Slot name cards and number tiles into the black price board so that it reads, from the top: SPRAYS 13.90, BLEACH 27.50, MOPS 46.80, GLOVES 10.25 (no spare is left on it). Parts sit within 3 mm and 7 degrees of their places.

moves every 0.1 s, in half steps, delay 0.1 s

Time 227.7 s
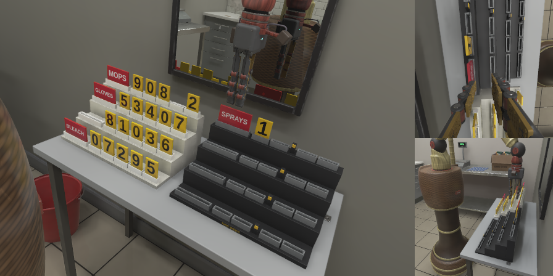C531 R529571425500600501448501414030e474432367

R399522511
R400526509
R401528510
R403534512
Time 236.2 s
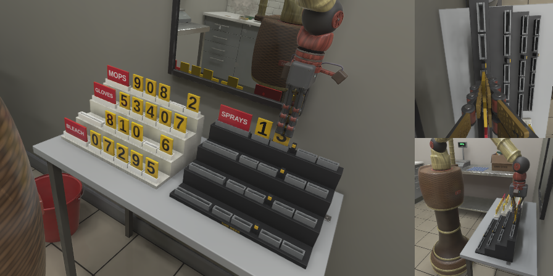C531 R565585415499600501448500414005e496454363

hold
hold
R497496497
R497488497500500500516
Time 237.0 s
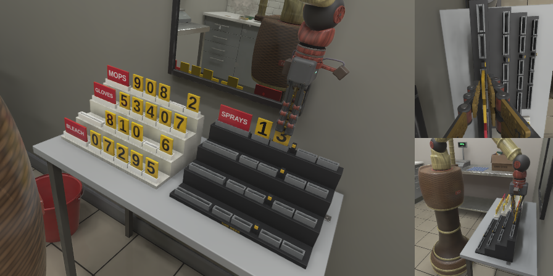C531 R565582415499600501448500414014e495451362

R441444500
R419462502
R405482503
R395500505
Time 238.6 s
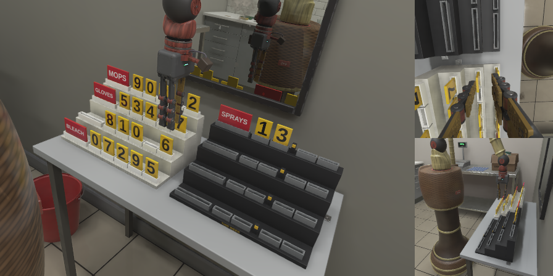C531 R490589418500600500448500414030e458431372

R422554499
R441552500
R459550498
R477538498
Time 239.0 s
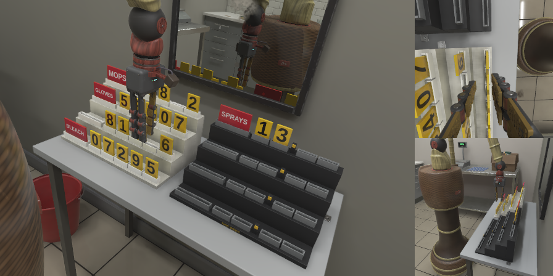C531 R471603419500600500449500414030e452438379

R491526498
R497512497
hold
hold
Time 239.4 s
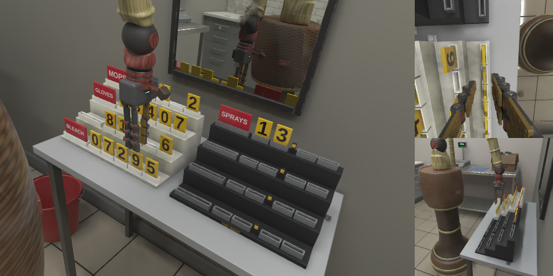C531 R468610419499600501449500414030e451443382

hold
Re511504515
hold
hold
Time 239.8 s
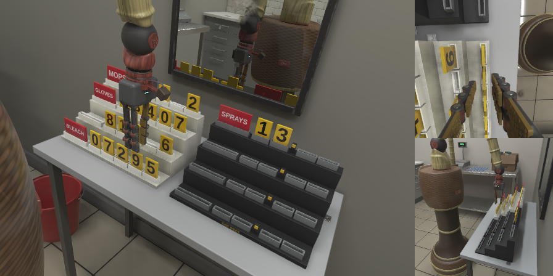C531 R467610419499600501449500414030e452443383

hold
hold
hold
R501498496
hold
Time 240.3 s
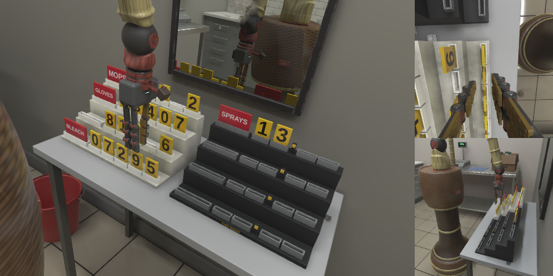C531 R467610419499600501449500414030e452443383

hold
hold
R500506497
R500518497
R500534497500502500500
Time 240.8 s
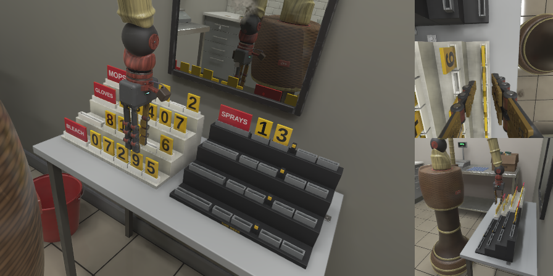C531 R468611419499600501449500414030e452443383

R500542497500502500488
R500536497
R499522499
R500508497
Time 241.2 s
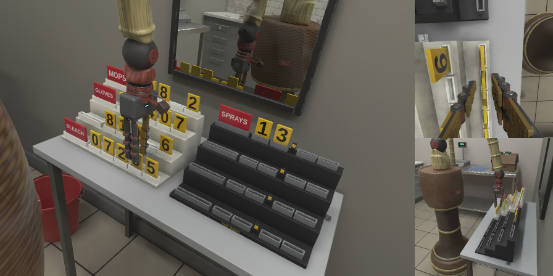C531 R468619419499600500448500415030e454451386

R500498497
hold
R500496497500500500482
hold
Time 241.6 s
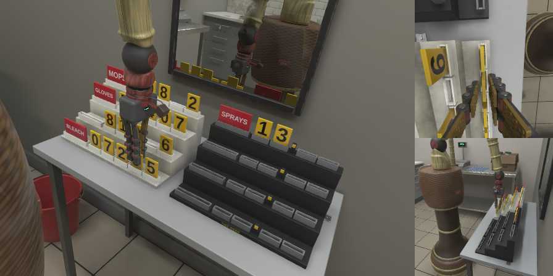C531 R468621419499600501448500415018e454452387

hold
hold
hold
hold
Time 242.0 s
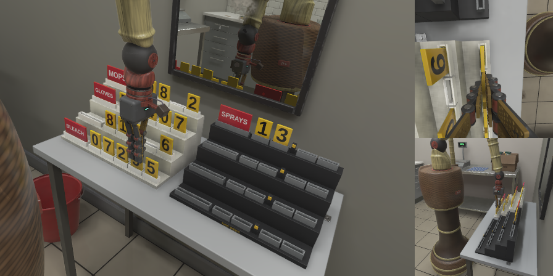C531 R468621419499600501448500415005e454452387

R500494497
R500486497
R500472497
R501452499
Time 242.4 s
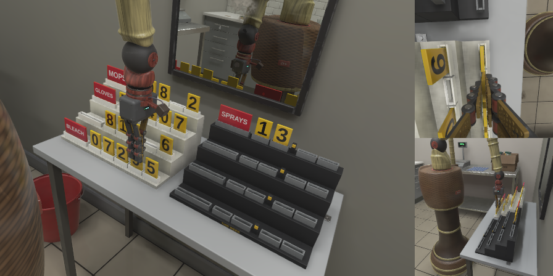C531 R468620419499600501448500415005e454451387

R501436499
R508416497
R515402495
R529396494
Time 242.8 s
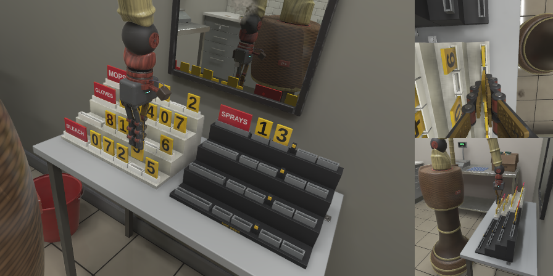C531 R468607419499600501448501415005e452440381

R542400492
R560412490
R579426488
R591442486
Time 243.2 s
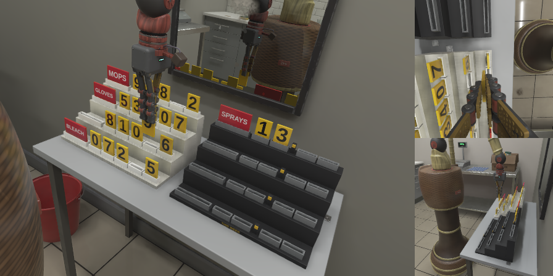C531 R477586418499600501448501414005e452426371

R600454485
R603462485
R601464487
R600462485
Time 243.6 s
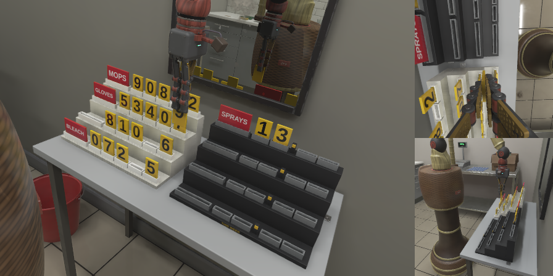C531 R498576415498600501448500415005e461423364

R601462484
R601462484
R601462487
R600462485
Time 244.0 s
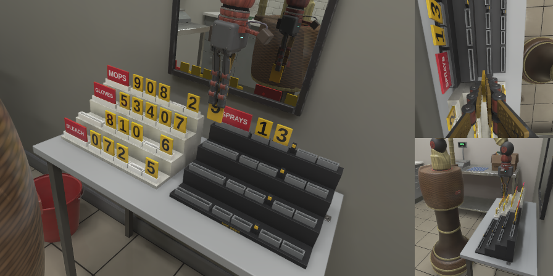C531 R521568413498600501448500414005e470423359

R603464485
R603468485
R604472484
R604480484
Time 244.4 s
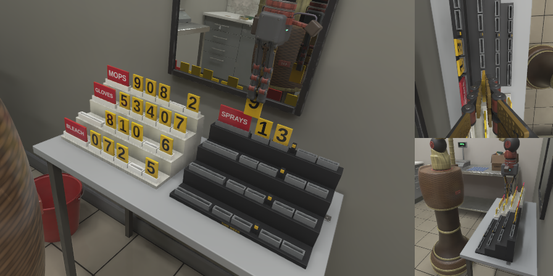C531 R543561410498600501448500414005e479427356

R604488484
R603504485
R598520487
R579542488
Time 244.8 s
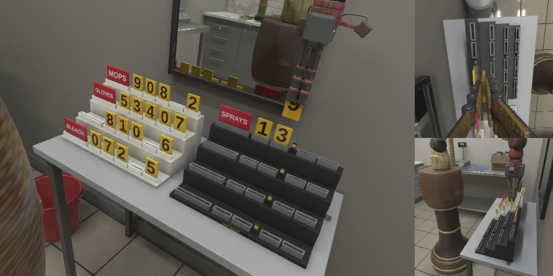C531 R564559407498600501448500414005e491437355

R558556493
R532560494
R513552498
R500538500
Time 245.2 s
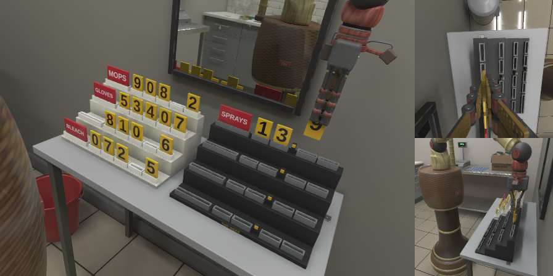C531 R581571405498600501448499415005e501452356

R497522500
hold
R496500499
hold
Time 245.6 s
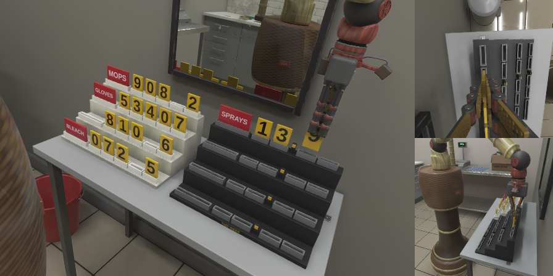C531 R581577405499600501448500415005e503456356

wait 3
R496496502
R494496503
hold
hold
